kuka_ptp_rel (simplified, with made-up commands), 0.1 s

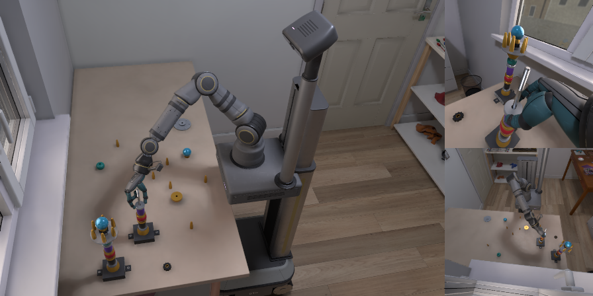R joints 34 44 54 103 7 17 -17, 522 202 200, -19 46 -87, 92 38 0, 19, tips 13 17 104, 12 60 105, 5 38 55. Torso joints 574. Base. Camera 467 1190 1453, -17 -69 -70, -98 19 5

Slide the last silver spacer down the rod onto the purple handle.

GRIP(20.8)
SET_thumb({thumb_x 0.1, thumb_y -1.9, thumb_z 0.1})
SET_index({index_x 0.0, index_y 1.2, index_z 0.1})
